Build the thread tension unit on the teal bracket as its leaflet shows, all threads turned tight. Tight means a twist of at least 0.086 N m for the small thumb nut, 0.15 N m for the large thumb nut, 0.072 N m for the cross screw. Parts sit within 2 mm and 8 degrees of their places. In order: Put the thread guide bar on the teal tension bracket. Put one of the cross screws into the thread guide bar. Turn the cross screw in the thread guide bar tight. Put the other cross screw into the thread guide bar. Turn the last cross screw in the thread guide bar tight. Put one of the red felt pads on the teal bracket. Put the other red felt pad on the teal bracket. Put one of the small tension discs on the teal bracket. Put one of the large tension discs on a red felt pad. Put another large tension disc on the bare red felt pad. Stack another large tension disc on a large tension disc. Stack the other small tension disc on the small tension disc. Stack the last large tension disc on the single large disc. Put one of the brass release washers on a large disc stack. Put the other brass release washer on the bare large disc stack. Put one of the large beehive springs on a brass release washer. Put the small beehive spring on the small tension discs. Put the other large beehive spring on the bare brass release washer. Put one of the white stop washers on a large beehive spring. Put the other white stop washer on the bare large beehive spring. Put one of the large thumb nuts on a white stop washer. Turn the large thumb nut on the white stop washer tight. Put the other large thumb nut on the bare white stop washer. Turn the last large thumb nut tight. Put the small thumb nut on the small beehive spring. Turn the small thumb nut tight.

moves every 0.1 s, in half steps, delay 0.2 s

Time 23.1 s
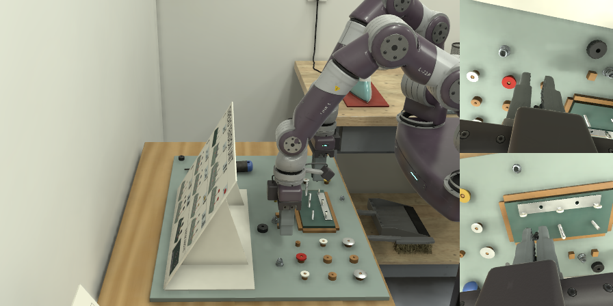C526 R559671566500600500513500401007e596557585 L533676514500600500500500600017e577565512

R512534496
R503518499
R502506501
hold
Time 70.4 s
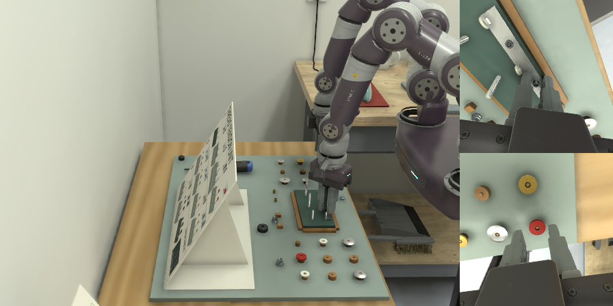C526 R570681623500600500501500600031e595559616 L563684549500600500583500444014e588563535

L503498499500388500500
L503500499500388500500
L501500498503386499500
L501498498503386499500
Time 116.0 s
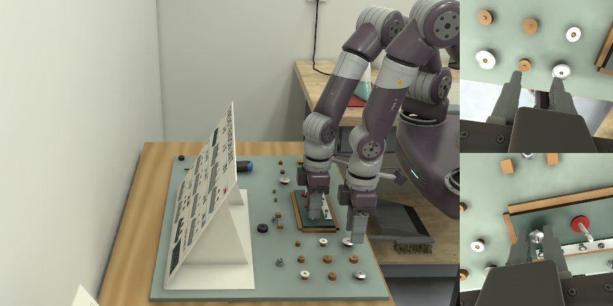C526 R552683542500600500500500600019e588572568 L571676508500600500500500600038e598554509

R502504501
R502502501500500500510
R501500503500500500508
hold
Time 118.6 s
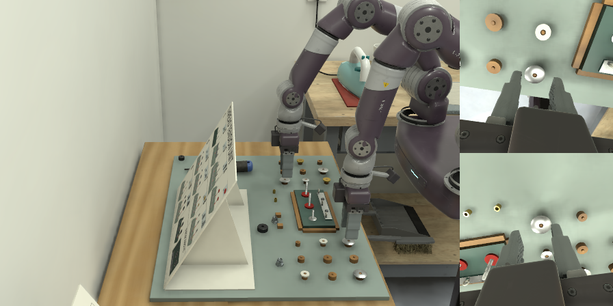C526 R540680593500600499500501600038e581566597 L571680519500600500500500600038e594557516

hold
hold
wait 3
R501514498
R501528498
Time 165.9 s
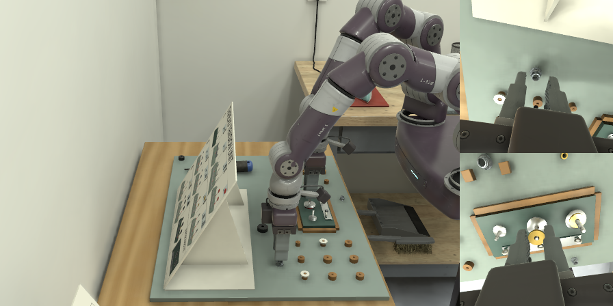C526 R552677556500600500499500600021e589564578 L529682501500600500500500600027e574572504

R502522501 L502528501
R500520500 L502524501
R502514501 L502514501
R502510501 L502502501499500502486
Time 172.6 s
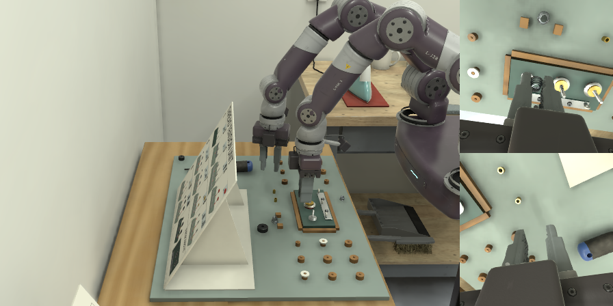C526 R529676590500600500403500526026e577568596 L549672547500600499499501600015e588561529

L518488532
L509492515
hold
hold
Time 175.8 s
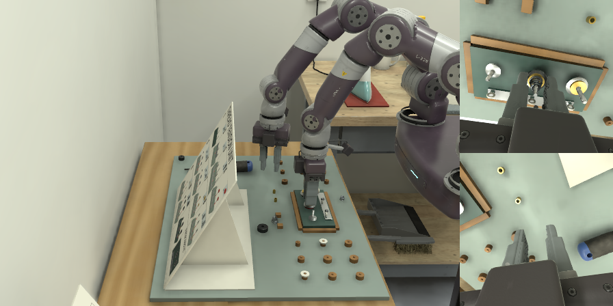C526 R529676590500600500403500526026e577568596 L553682556500600500499500600026e587566537

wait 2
L501492498
L503482499
L504464500
L510452504500500500496
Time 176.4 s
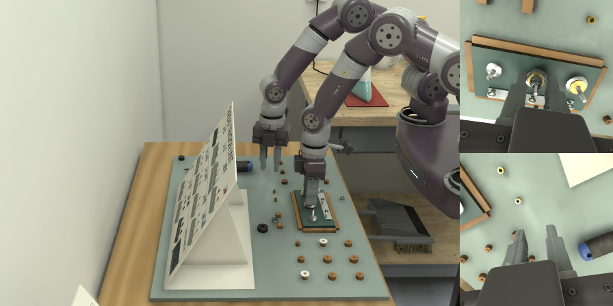C526 R529676590500600500403500526026e577568596 L553681556500600500499500600026e587566537

L532456517
L557474533
L571504541500502500500
L574532543
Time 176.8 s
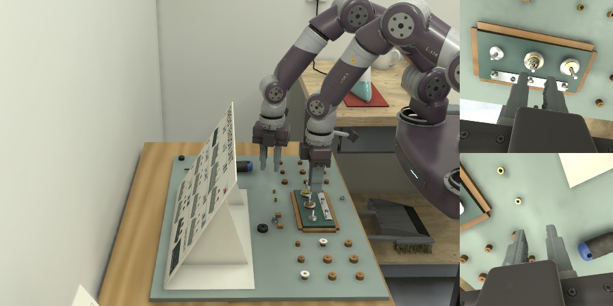C526 R529676590500600500403500526026e577568596 L557672559500600500499500600022e592560535

L571542541
L564540537
L549530528
L534520516
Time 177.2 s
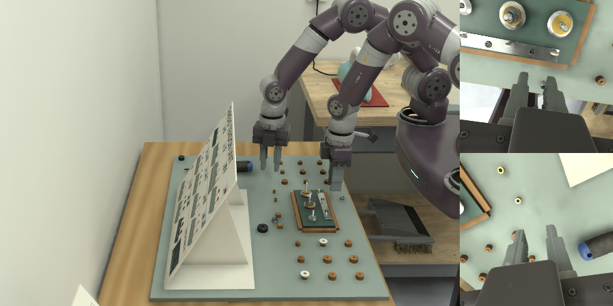C526 R529676590500600500403500526026e577569596 L572678567500600499500501600022e598561542

L516510508
L506502501
hold
hold
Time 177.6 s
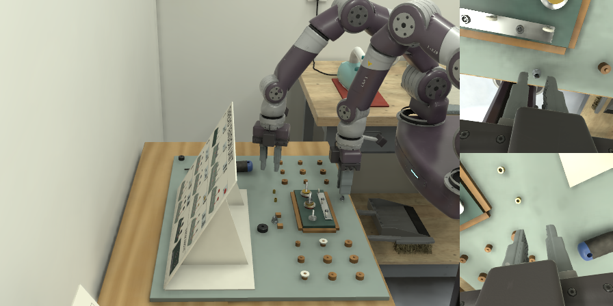C526 R529676590500600500403500526026e577569596 L578682571500600499500501600022e600563547

L502512501
L500526500
L501530498
L501526498
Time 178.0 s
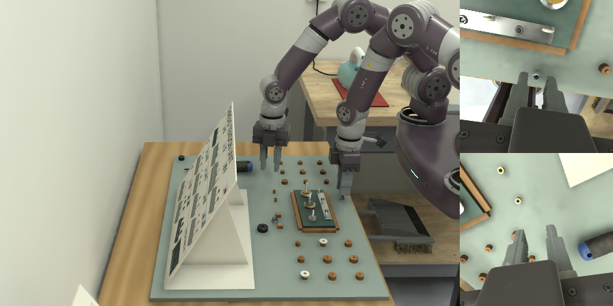C526 R529676590500600500403500526026e577569596 L578684571500600500500500600022e600564547

L503514499
hold
hold
hold
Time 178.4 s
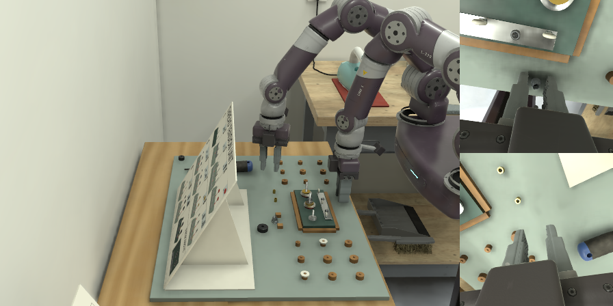C526 R529676590500600500403500526026e577569596 L578689571500600500500500600022e598568549

L501498498502500501486
hold
hold
hold
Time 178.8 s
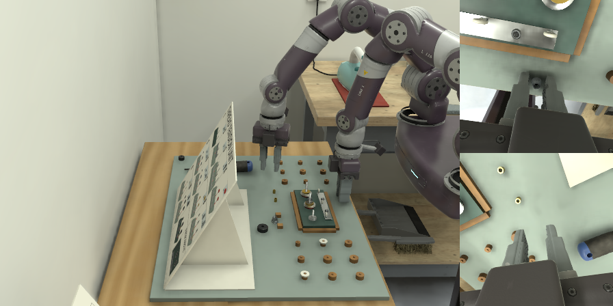C526 R529676590500600500403500526026e577569596 L578689571500600500500500600011e598568549

hold
L502500501500500500497
L502500501500500500497
L501500498500500500497
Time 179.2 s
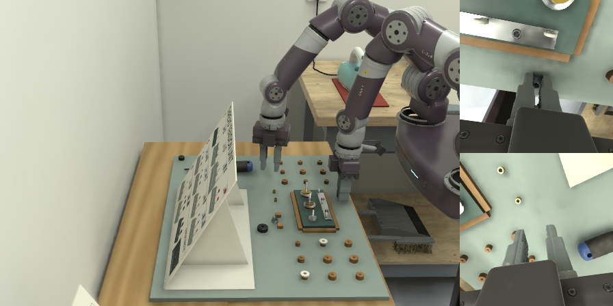C526 R529676590500600500403500526026e577569596 L578688571500600500500500600011e598568549

L501500498500500500497
L501498498500500500497
L503492499500500500497
L497480493
L487466483
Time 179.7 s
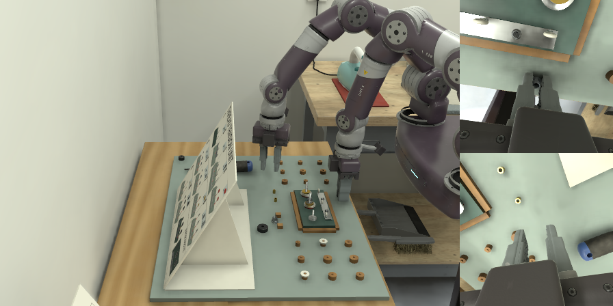C526 R529676590500600500403500526026e577569596 L578688571500600500500500600011e598568549

L472462462
L452466440
L442472427
L439474420
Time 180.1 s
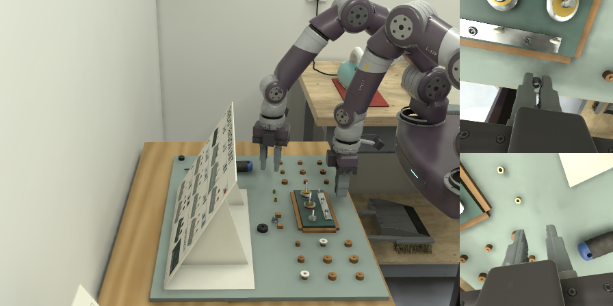C526 R529676590500600500403500526026e577569596 L574682567500600501500499600011e598563544

L439474423497498501500
L443474428
L455480440
L468486457
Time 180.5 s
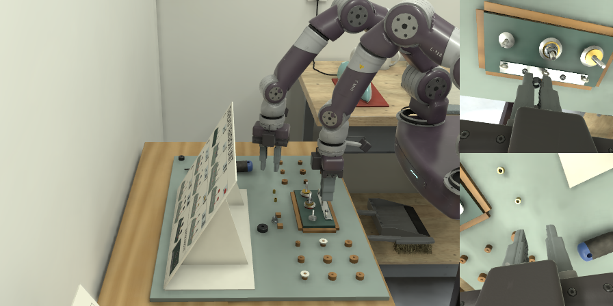C526 R529676590500600500403500526026e577569596 L561677551500600501499499600011e593560533

L481492477
L494496491
hold
L503498499499500502500
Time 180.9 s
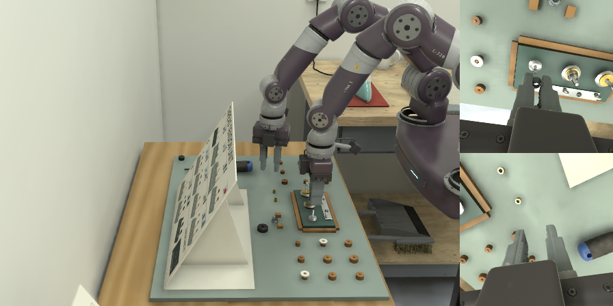C526 R529676590500600500403500526026e577568596 L554674542500600501499499600011e591559527

hold
hold
L501508498
L501516498
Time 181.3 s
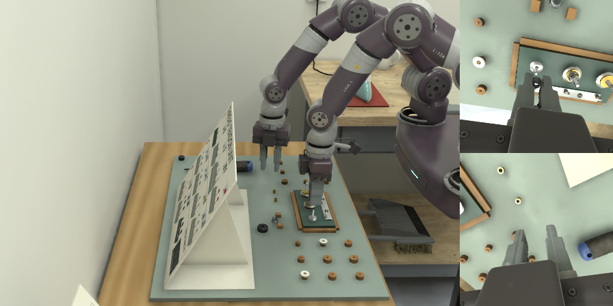C526 R529676590500600500403500526026e577568596 L554674542500600500499500600011e591559527

L501518498
L502516501
L502514501
L502510501
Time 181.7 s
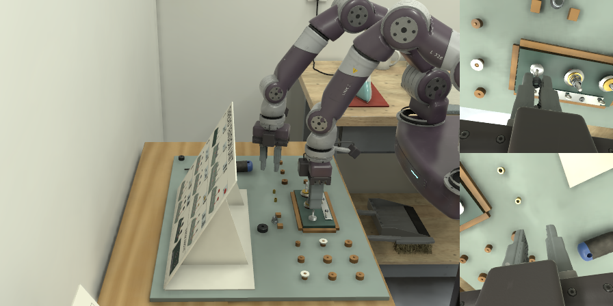C526 R529676590500600500403500526026e577568596 L553676541500600500499500600011e589561527

L501504498
hold
L503500499
hold
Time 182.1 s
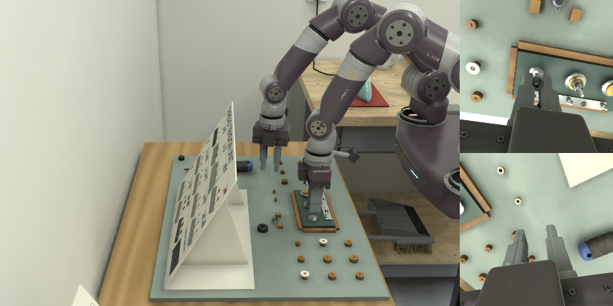C526 R529676590500600500403500526026e577568596 L553679542500600500499500600011e588562528

hold
L502506501
L502514501
L501516498
L501514498
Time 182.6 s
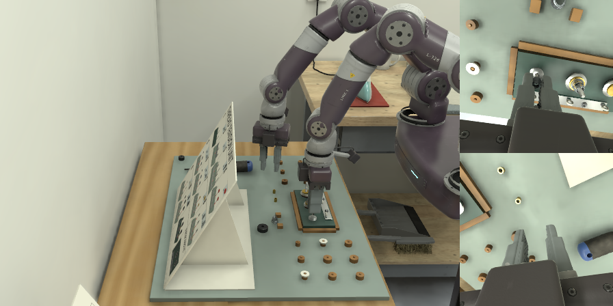C526 R529676590500600500403500526026e577568596 L553680542500600500499500600011e588563528

L503510499
L503504499500500500510
hold
hold
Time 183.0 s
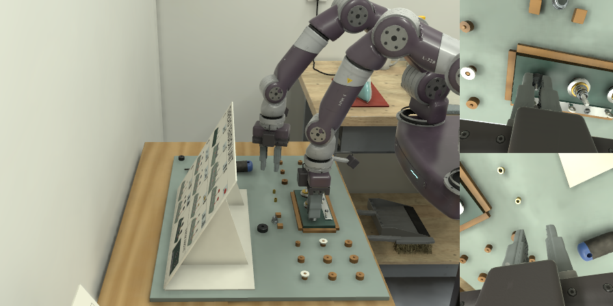C526 R529676590500600500403500526026e577568596 L553683541500600500499500600011e586565529

hold
L502500501
hold
hold
hold
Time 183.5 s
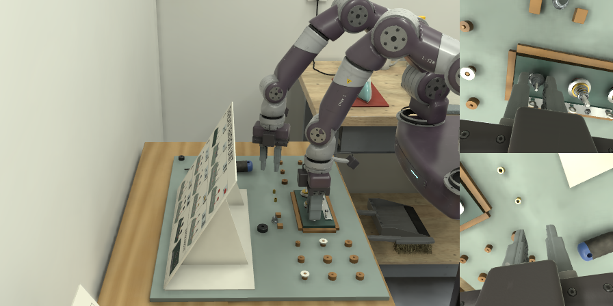C526 R529676590500600500403500526026e577568596 L553683542500600500499500600021e586565529

L501490498
R502498497 L501482498
R502500485 L501468491
R503504469 L499460478500500500506
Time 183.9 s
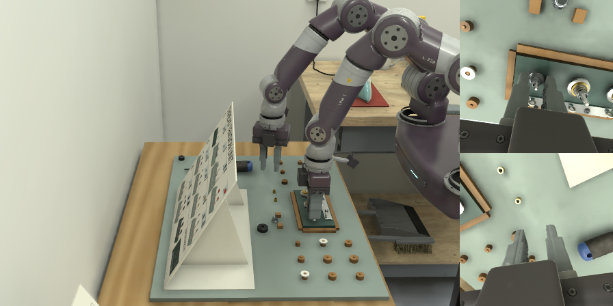C526 R529676590500600500403500526026e577568596 L553682542500600500499500600021e586565529

R504506444 L491470450
R502508424 L483490424
R502510409 L481504409
R502512405 L480508403
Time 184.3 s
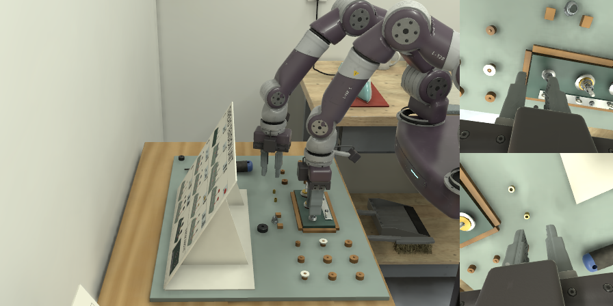C526 R529677581500600500403500526026e577570592 L552676534500600500499500600027e589560524

R503512403 L481508404
R503512403 L481508404497502501500
R504510409 L480508406
R504510420 L482508407
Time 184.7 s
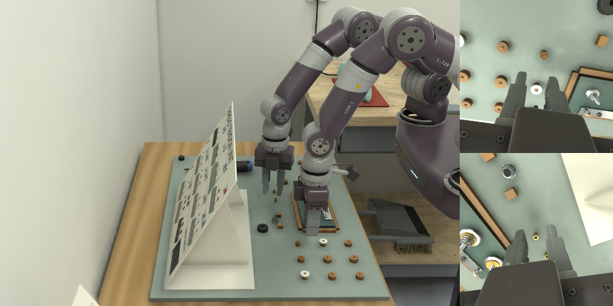C526 R529680561500600501403500526026e576574581 L547678514500600501499499600027e585561513

R502506443 L482508414
R501504463 L484508422
R502500482 L488504443
L493502465
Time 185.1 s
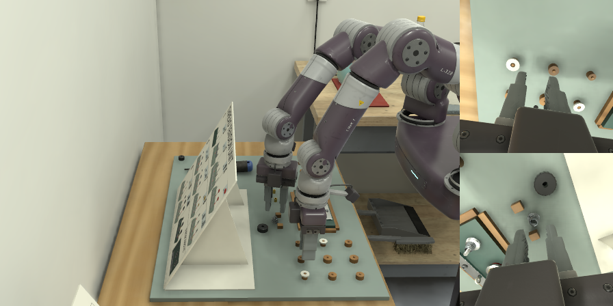C526 R529682546500600501403500526026e576580572 L543680495500600501500499600027e582564502

L498500485
L500498496
hold
hold
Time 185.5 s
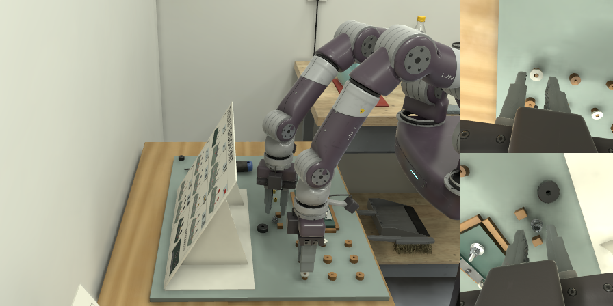C526 R529682545500600500403500526026e576580571 L541680488500600501500499600027e581566497

hold
hold
L502498504
hold
L502498504
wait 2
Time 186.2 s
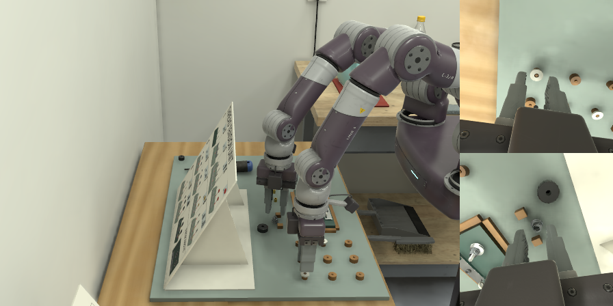C526 R529682545500600500403500526026e576580571 L541680488500600500500500600027e581566497

hold
R501512503
R500526504
R500530504
R501524503
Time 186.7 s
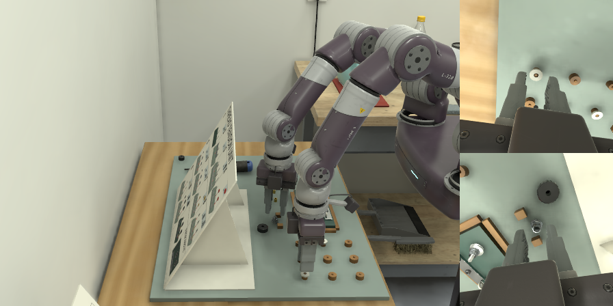C526 R529684545500600500403500526026e575582570 L541680489500600500500500600027e581566498

R503514502
hold
R502498501
hold
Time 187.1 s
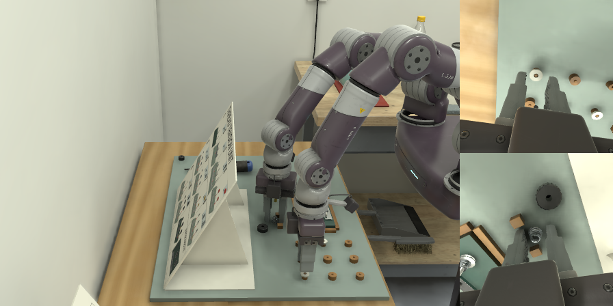C526 R529689545500600500403500526026e574585570 L541681489500600500500500600027e581566498

R502498501500500500487
hold
hold
hold
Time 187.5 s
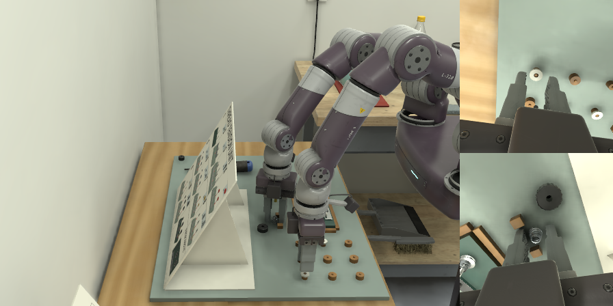C526 R529689545500600500403500526016e574585570 L541681489500600500500500600027e581566498

R501498503500500500497
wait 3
R502494501
R503486502
R509472508500510500500
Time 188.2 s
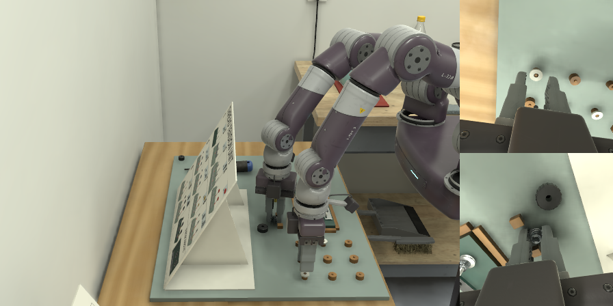C526 R529689545500600500403500526016e574585570 L541681489500600500500500600027e581566498

R518460520500524500500
R538458542500554500500
R557460561500584500500
R567460571500600500500
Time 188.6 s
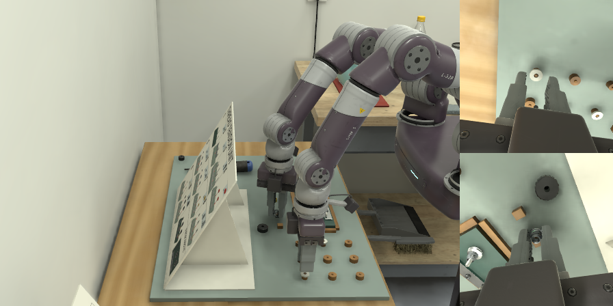C526 R530684547500600500406500534016e576580571 L541681489500600500500500600027e581566498

R567458574500602500500
R564460572501598498500
R559464564499590497500
R545474549499566497500
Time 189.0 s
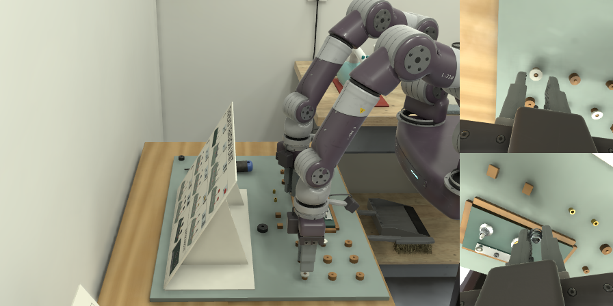C526 R543675560499600500447500585016e585566580 L541680489500600500500500600027e581566498

R531484533501544498500
R516492517501522498500
R506496506501508498500
hold
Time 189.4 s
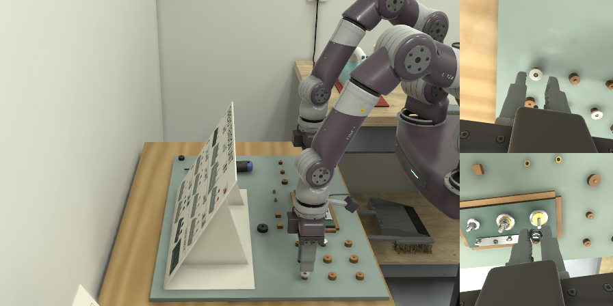C526 R553670571499600499495501600016e593558587 L541680489500600500500500600027e581566498

hold
R503510499
R501522498
R500524500
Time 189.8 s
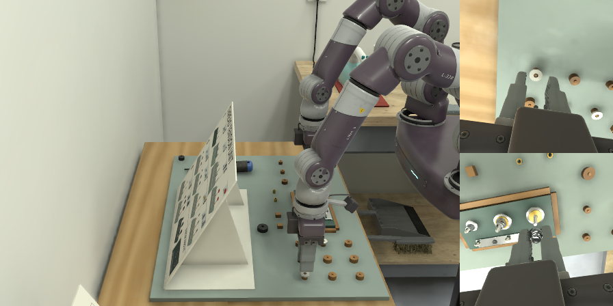C526 R553670571500600500499500600016e593557587 L541681489500600500500500600027e581566498

R500520500
R502516501
R502512501
R502506501
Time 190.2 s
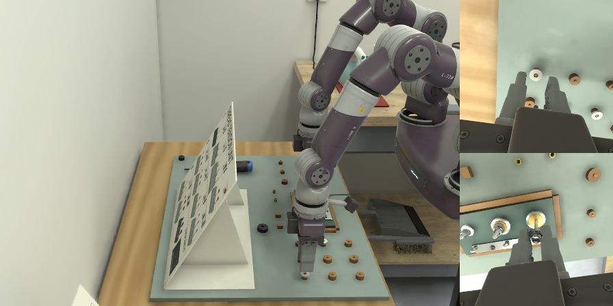C526 R553674571500600500499500600016e591560586 L541681489500600500500500600027e581566498

hold
hold
R502508501 L502512501
R503516502 L503526502
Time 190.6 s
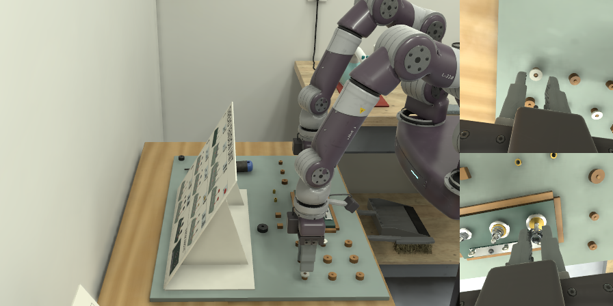C526 R553676571500600500499500600016e590561586 L541680489500600500500500600027e581566498

R502520501 L502530501
R502518501 L502524501
R502516501 L502512501
R502510501 L503502502500500500487
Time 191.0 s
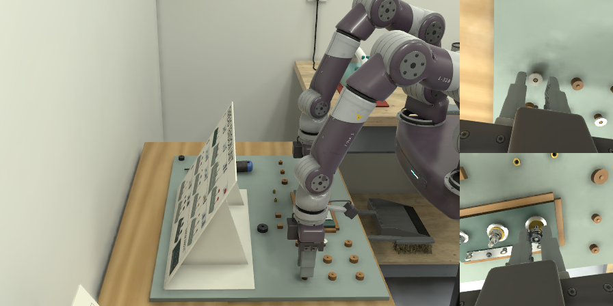C526 R553679571500600500499500600016e588563585 L541685489500600500500500600027e579569497

R502504501
R502502501500500500510
hold
L502498501500500500494
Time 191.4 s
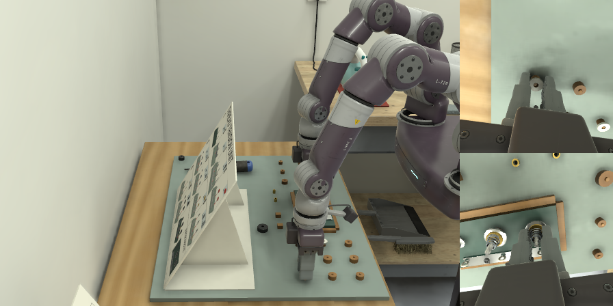C526 R553682571500600500499500600016e587565584 L541687489500600500500500600018e578571497

hold
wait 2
R502492501 L502492501
R502482501 L502488504
R499462506 L507484523
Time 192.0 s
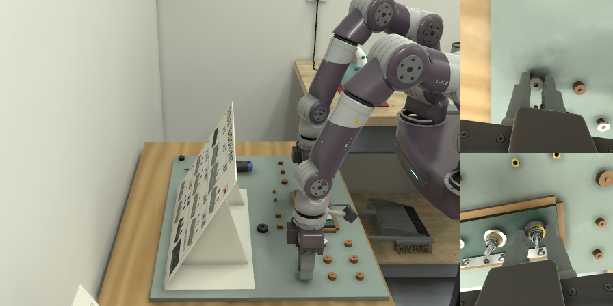C526 R553682571500600500499500600026e586565584 L541687489500600500500500600018e578571497

R490448513499500502508 L510484548
R466456536499500506500 L513480571
R442472556501500510500 L515478587
R425488569500500512500 L517478595
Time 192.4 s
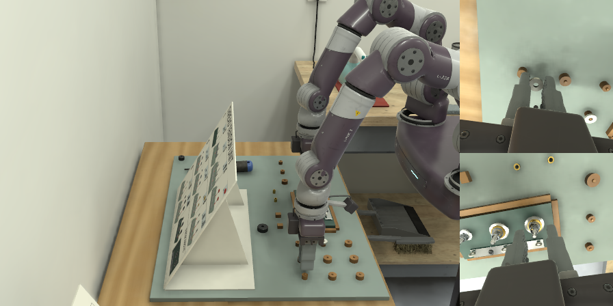C526 R551674573499600499499501600034e590561587 L543684495500600500500500600018e580568500

R418502572500500512500 L516478597
R419508575502500513500 L516476597
R420508573502502513500 L519476596
R420508573502502513500 L519476596
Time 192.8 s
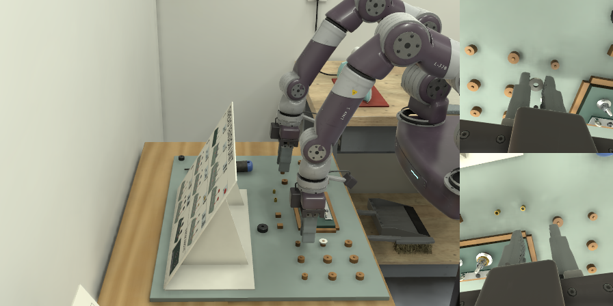C526 R535673587492600499499501600034e586562594 L546679515500600499500501600018e583564512

R420508573501500514500 L519476596503498499500
R418508572502500515500 L519476596
R418508572502500515500 L517478595
R420508573502500513500 L517480588
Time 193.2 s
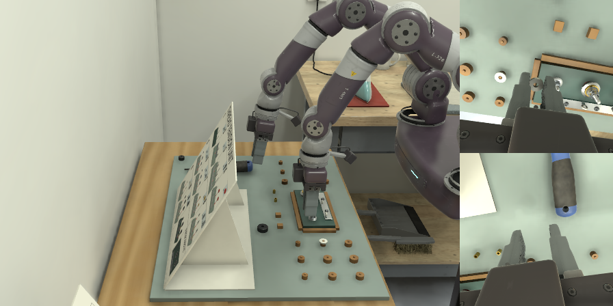C526 R516675604482598499499501600034e576569604 L550674538500600499499501600018e589560525

R420506573502500513500 L514480577
R418506572501500514500 L511484558
R421508571501502514500 L508490537
R426508567501502514500 L503494518
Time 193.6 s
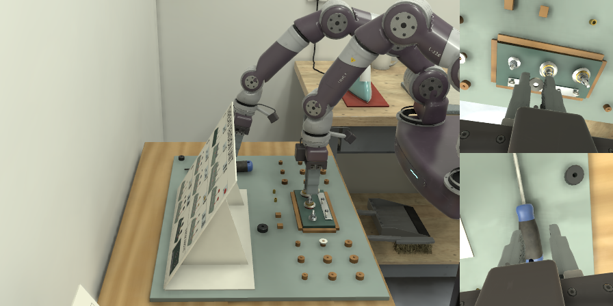C526 R501676618475597499499501600034e570576610 L553671553500600499499501600018e592559532

R434510558502500513500
R455516538501500510500
R480522518 L504500498
R494516506
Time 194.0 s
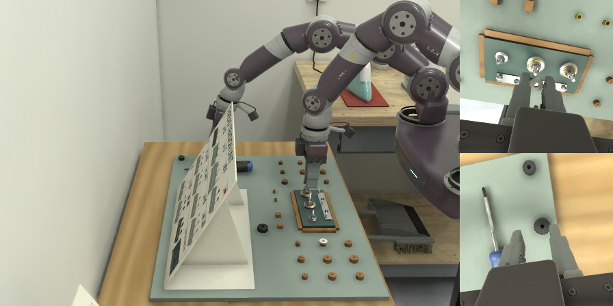C526 R486679631467594499499501600034e564587618 L553670556500600500499500600018e593559534

hold
R501498498502500501500
L501498498
hold
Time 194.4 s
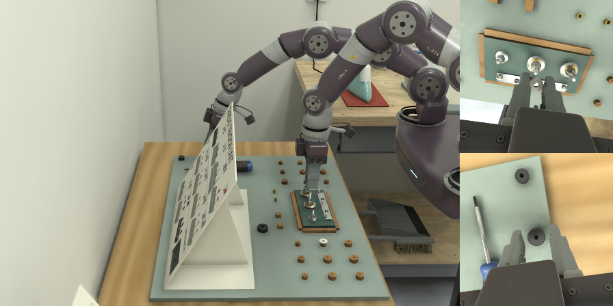C526 R484682633466594499500501600034e562592620 L553670556500600500499500600018e593559534

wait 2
R502496497 L502498497
R503496495 L503500495
L503500495
L502498497
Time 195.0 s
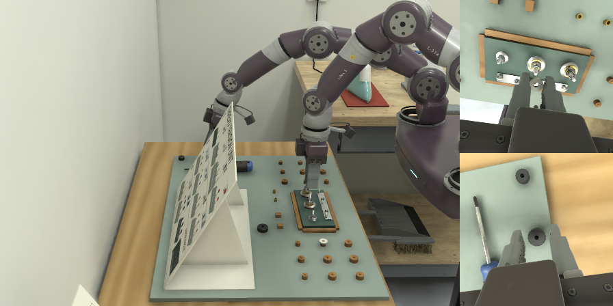C526 R484681633466594500499500600034e562592620 L553670556500600500499500600018e593559534

hold
hold
L500510500
L500522500
L500524500
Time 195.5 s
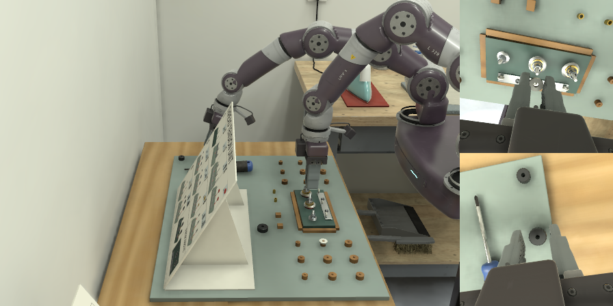C526 R484681633466594500499500600034e562592619 L553670556500600500499500600018e593559534

L501520498
L503516499
L503514499
hold
